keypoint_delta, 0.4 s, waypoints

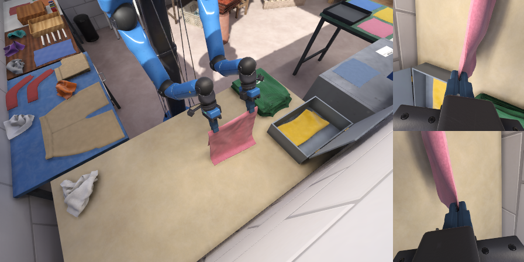R 47 721 447, 20 91 -36, 45 -41 -79, 4. L 233 721 556, 20 91 -36, -45 41 79, 4. Base. Camera 1792, -5 85 52, 100 6 0

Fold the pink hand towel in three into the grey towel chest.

R534453484508491481502492489 L537453477510491481504492489 B500500500
